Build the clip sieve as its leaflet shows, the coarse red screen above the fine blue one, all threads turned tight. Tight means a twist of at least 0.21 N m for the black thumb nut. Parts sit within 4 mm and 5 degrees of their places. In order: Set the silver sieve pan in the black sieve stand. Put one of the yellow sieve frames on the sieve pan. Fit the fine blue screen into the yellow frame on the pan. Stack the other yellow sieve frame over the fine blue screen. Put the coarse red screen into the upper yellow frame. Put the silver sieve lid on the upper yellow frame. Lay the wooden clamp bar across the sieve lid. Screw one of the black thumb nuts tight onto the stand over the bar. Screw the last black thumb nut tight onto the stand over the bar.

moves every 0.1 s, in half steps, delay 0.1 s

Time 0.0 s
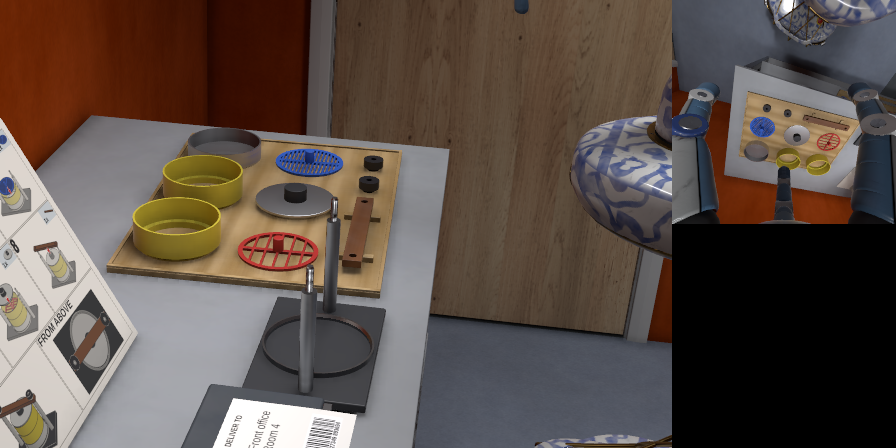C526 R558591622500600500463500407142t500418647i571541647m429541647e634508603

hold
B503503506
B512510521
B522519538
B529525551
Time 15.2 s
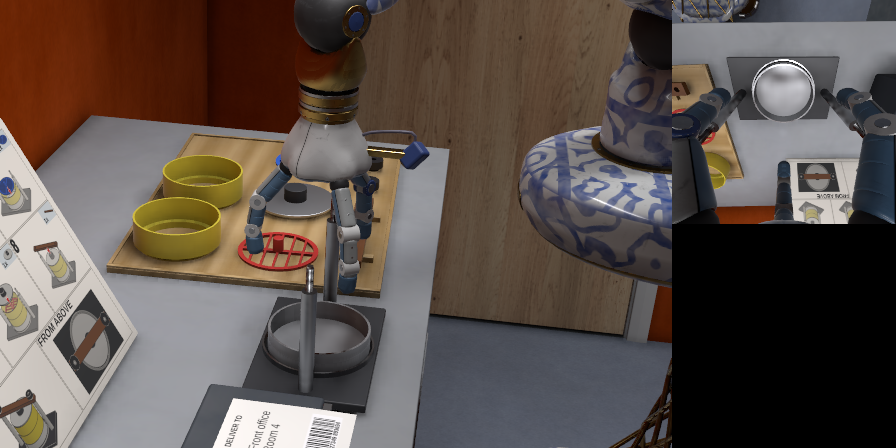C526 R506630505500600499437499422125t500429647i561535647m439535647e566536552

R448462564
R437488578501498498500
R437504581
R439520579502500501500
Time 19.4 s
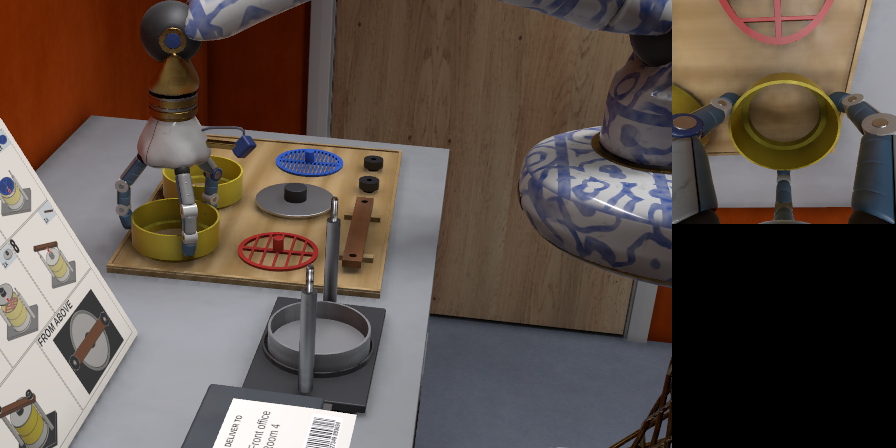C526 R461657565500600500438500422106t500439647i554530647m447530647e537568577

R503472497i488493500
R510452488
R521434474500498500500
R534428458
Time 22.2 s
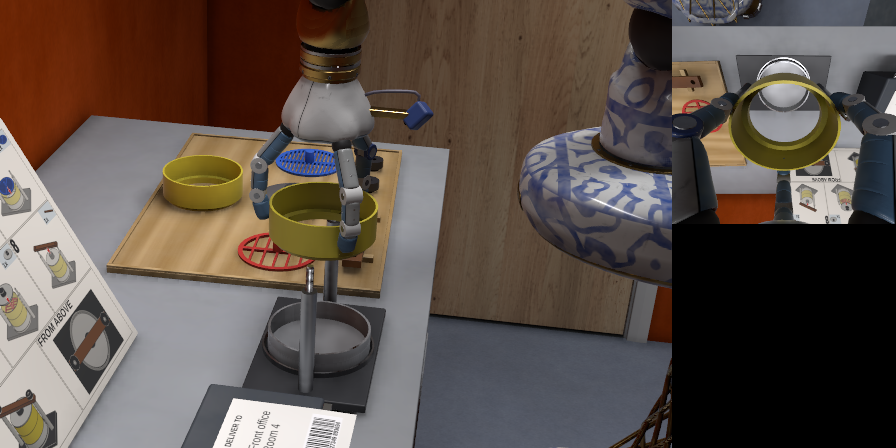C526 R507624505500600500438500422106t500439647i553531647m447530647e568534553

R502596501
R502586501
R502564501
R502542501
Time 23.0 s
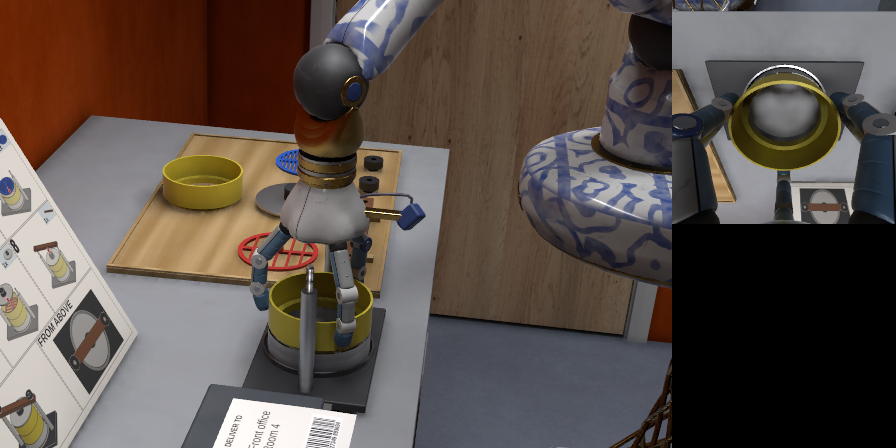C526 R507650505500600500438500422106t500439647i553531647m447530647e561544548

R500502500
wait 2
Rt500506500i491495500m509496500
Rt500502500i497498500m503499500
Rt500499500i501500500m499500500
Rt500499500i501501500m499501500
Rt500498500i501501500m498501500
Rt500498500i502501500
Rt500493500i505503500m495503500
Rt500494500m496503500
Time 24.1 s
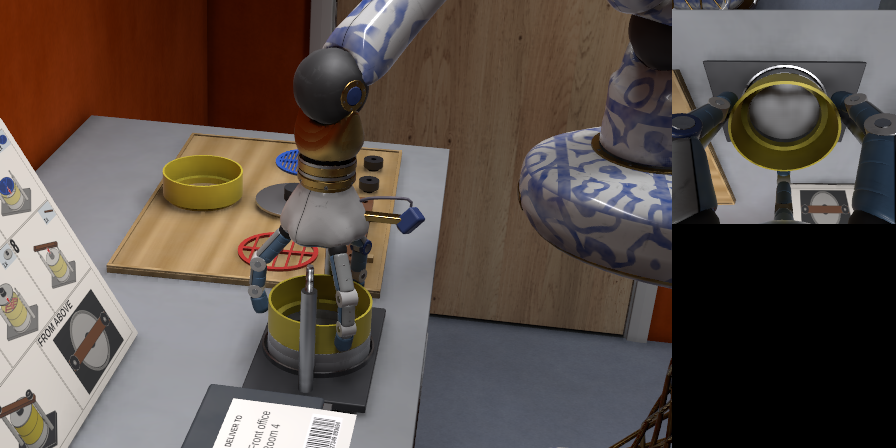C526 R507651505500600500438500422112t500437647i556532647m444532647e561544548

Ri503502500
hold
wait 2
R500496500
R500486500
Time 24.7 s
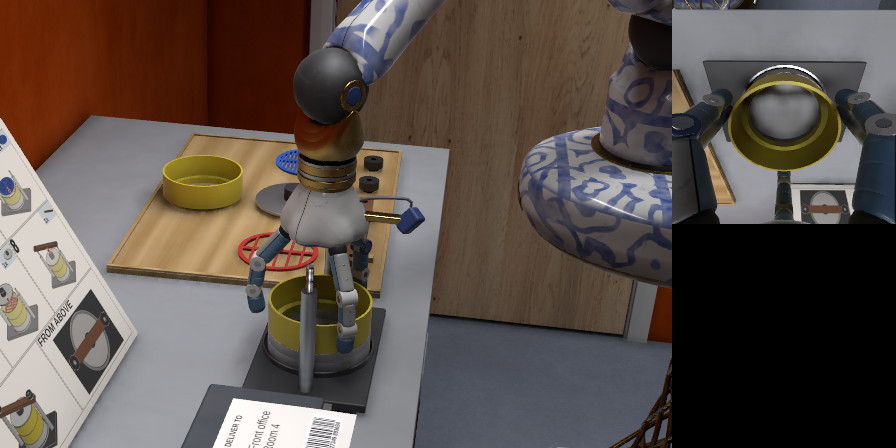C526 R507651505500600500438500422121t500431647i559534647m441534647e561544548

R500472500
R500446500
R500422503t500504500i498499500m502499500
R500406510500496500500t500509500i493496500m507496500
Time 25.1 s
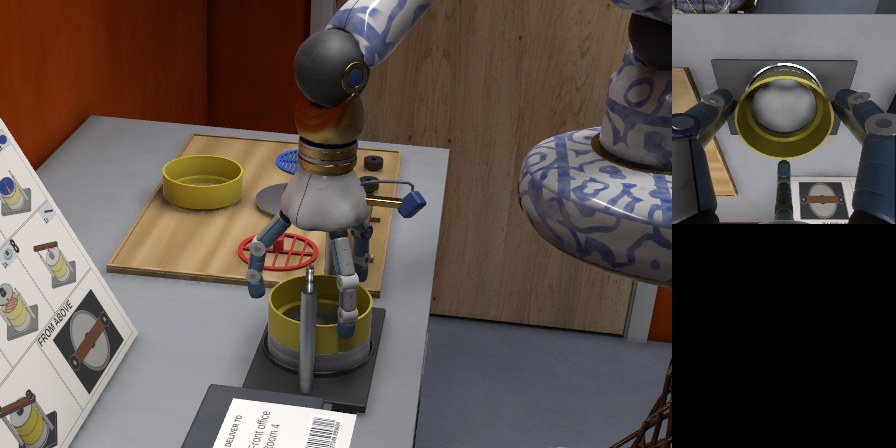C526 R507644505500600500438500422121t500431647i559534647m441534647e563541549

R498408524501492498500t500512500i490494500m510494500
R498442557501482498500i490494500m510494500
R496478587500470500500t500506500i490494500m510494500
R497502603500466500500t500504500i490494500m510494500e510466552
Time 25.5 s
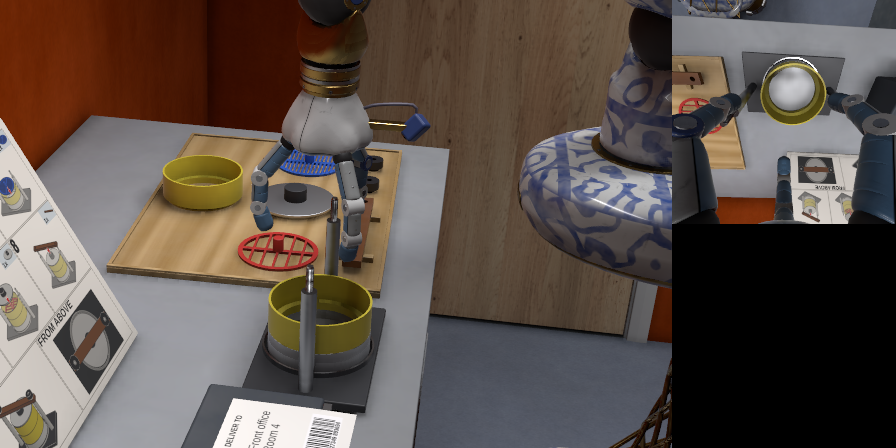C526 R506627512500600500444500417101t500442647i551529647m449529647e567532557

R497512606501464498500t500504500i490494500m510494500
R497518603501464498500t500506500i490494500m510494500
R497518606501464498500t500508500i490494500m510494500
R495516604502466501500t500508500i489494500m511494500
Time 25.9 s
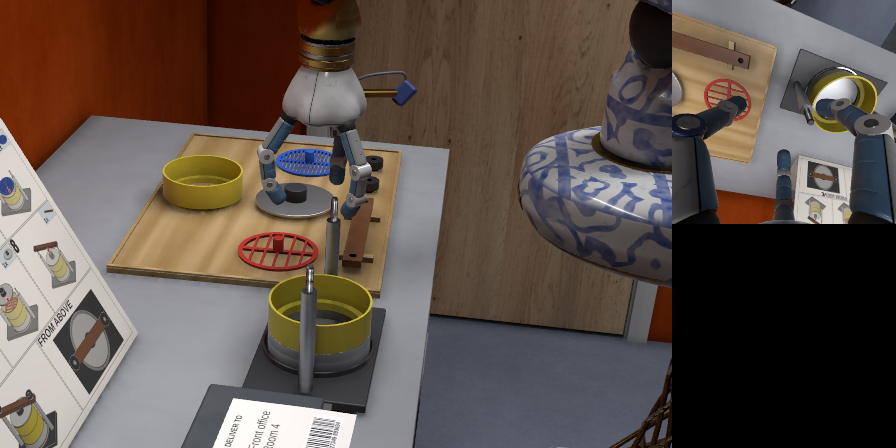C526 R506629535500600500468500405080t500447647i540523647m460523647e569526569

R495518604502466501500t500510500i489494500m511494500
R495518604501464498500t500512500i489494500m511494500
R495516604501464498500t500512500i489494500m511494500
R497516606502464501500t500513500i495497500m505497500
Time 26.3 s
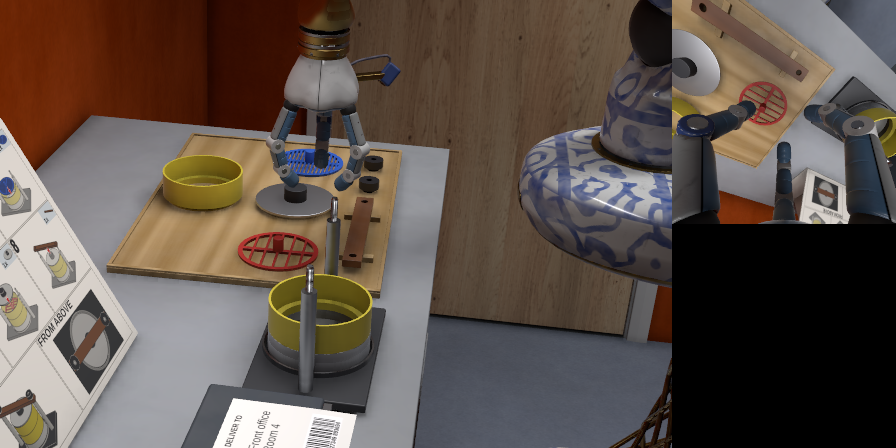C526 R505633558500600500495500400054t500459647i528516647m473516647e568524580

R498518604502464501500t500514500i495497500m505497500
R495518604500464500500t500504499i496498499m504497499
R495518604500464500500t500505498i491495497m509495497
R495516604503464500500t500502500i499500500m501500500
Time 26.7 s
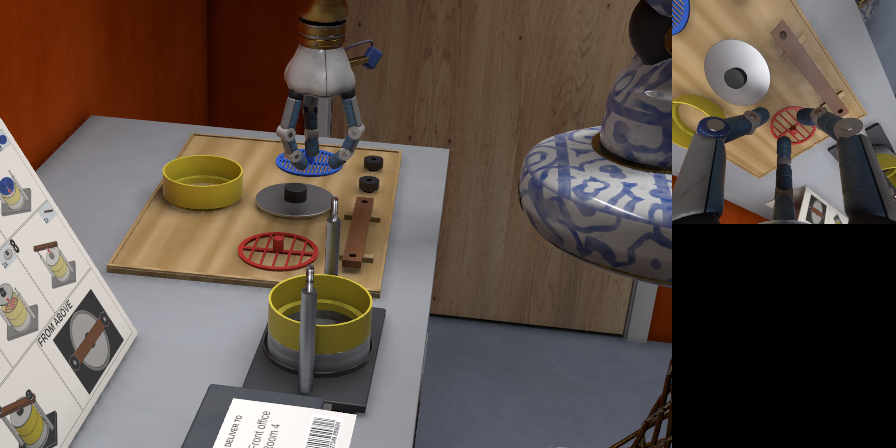C526 R504637581500600499522499403033t500474647i521512647m480512647e568524592

R497516606503464500500t500506499i497498499m503498499
R495518604500466500500t500500501i504502501m496502501
R495518604500466500500t500501500e494516549
R495516604502464501500
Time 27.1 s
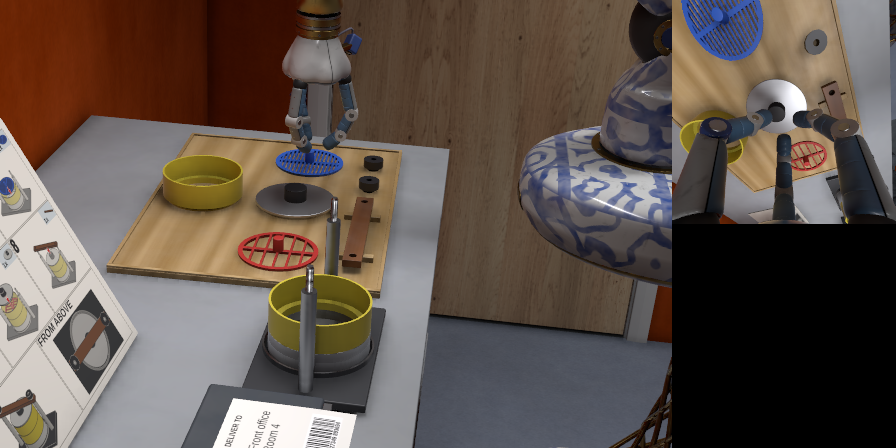C526 R504641605500600500548499412026t500477646i517510646m483510646e566526604

R497516603502464501500t500501500
R497516596502468501500
R496514584502472501500
R498510560500480500500
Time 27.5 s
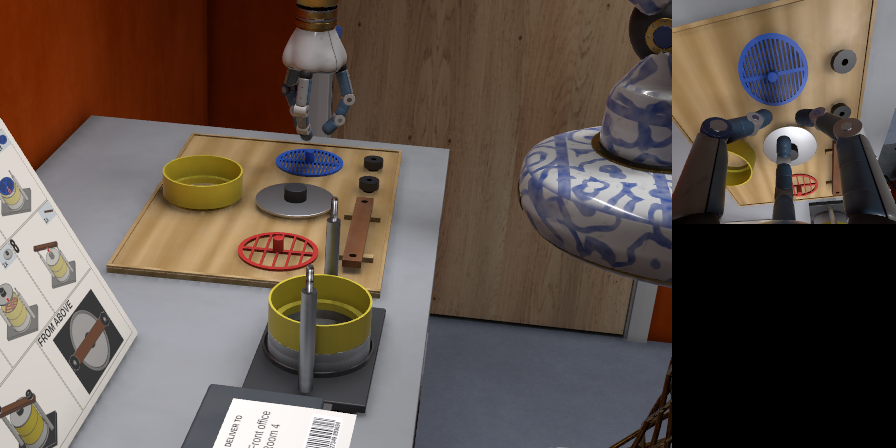C526 R503644627500600500569500428030t500477646i520512646m480511646e566531616

R498506537500486500500
R499502517
hold
hold
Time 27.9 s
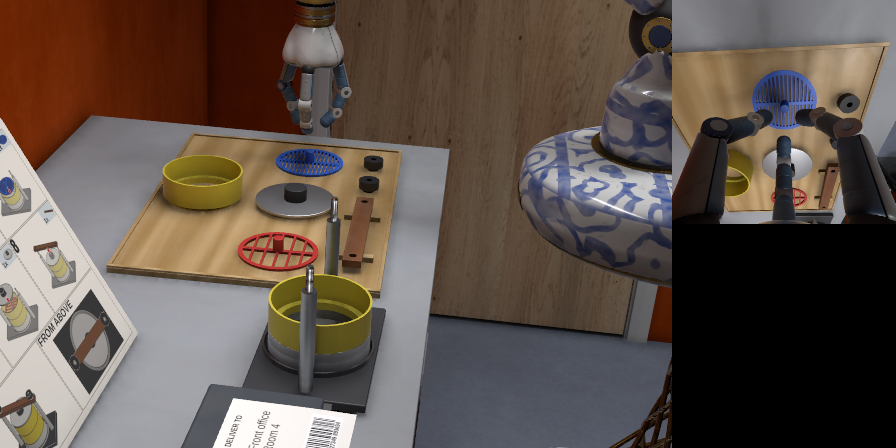C526 R503646637500600499577499436030t500477646i520512646m480511646e565534622

R500506497
R500516497
R501528498502500501500
R501538498
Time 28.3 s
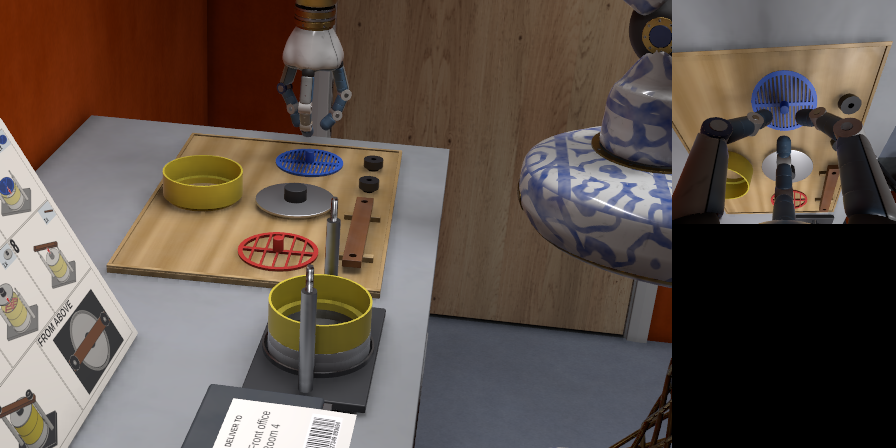C526 R503648636500600500577500436030t500477646i520512646m480511646e565535622

R500542497
R498540499
R500528500
R502518501
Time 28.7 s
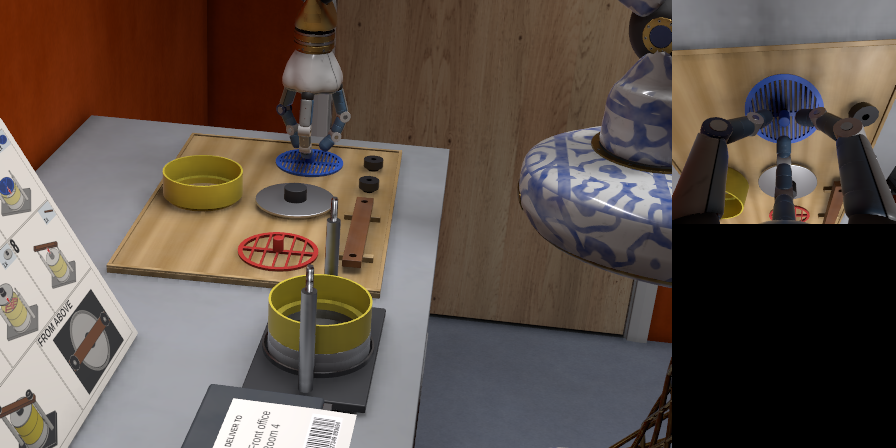C526 R503657636500600500577500436030t500477646i520512646m480511646e561539623

R500508500
hold
hold
Rt500502500i498499500m502499500
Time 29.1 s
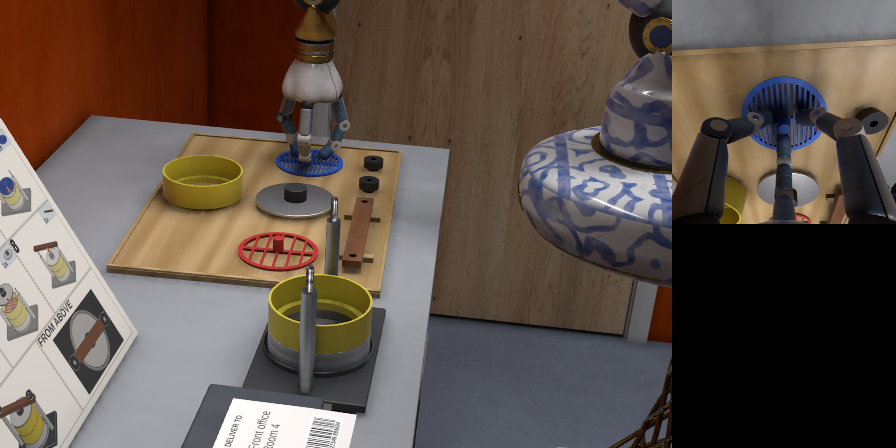C526 R503659636500600500577501436030t500477646i520512646m480511646e560540623

Rt500505500i496498500m504498500
hold
Rt500505500i496498500m504498500
Rt500505500i496498500m504498500
Rt500505500i496498500m504498500
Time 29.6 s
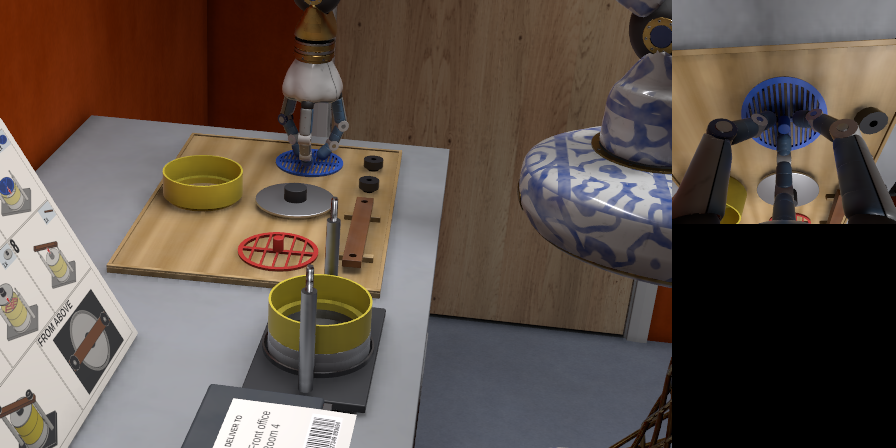C526 R503659636500600500577501436022t500482646i517510646m484509646e560540623

Rt500505500i496498500m504498500
Rt500505500i496498500m504497500
Rt500505500i496497500m504497500
Rt500499500i500499500m504497500
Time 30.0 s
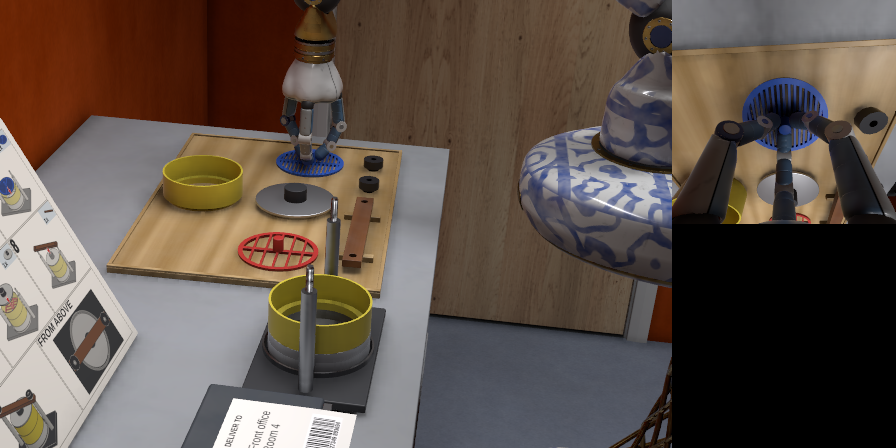C526 R503659636500600500577501436012t500487647i513508647m488507647e560540623

Rt500504498i496497497m504498497
Rt500509495i489493493m510494493
Rt500514493i483491490m515492490
Ri484491490
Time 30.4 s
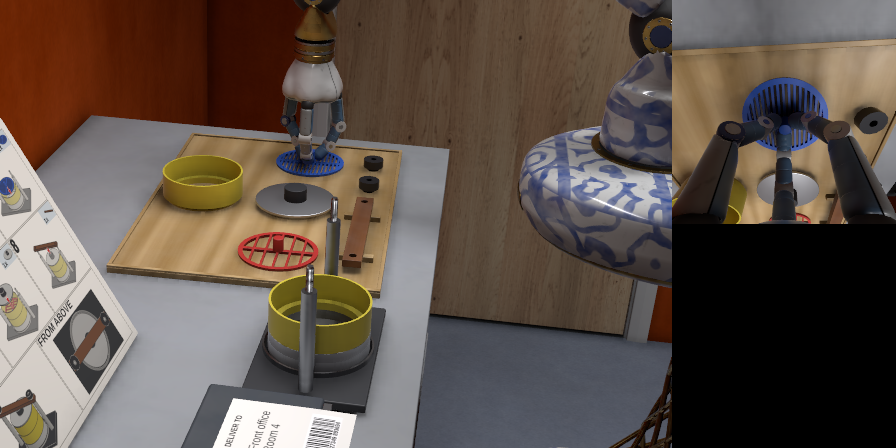C526 R503659636500600500577501436009t500488647i512507646m489506646e560540623

Rt500513493m515492491
hold
Ri485490491
hold
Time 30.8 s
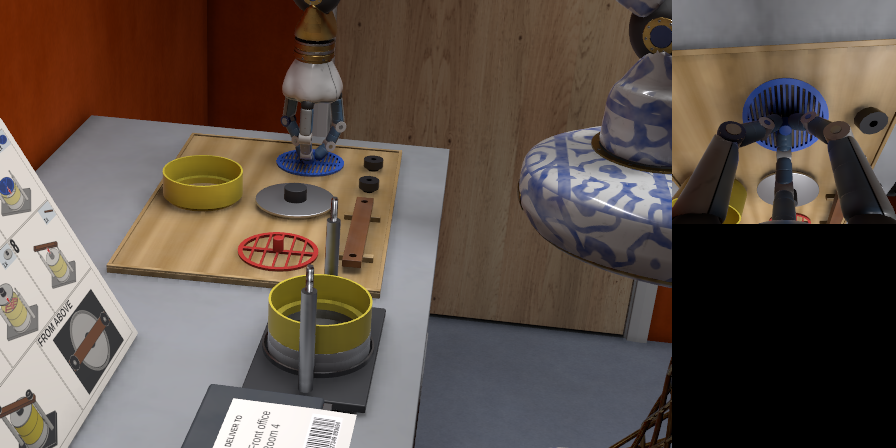C526 R503659636500600500577501436008t500489646i511507646m490506646e560540623

hold
R500488500
R501472496500502500500
R502454476500506500500
R502442453500510500500
